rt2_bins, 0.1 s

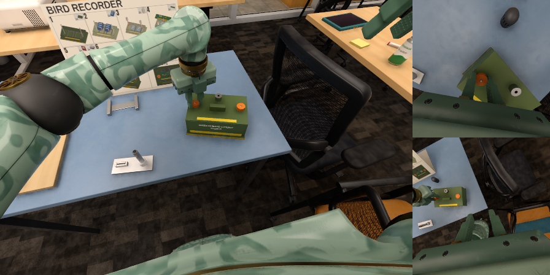R 364 -330 358, 34 -5 -94, -17 -99 -1, 34. L 543 -69 94, 3 2 -100, 24 -97 -1, 23. Base. Camera 171 -16 471, 53 -13 -84, -23 -97 0

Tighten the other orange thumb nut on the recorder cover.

0 128 128 128 128 128 128 175 128 128 128 128 128 128 224 128 128 128
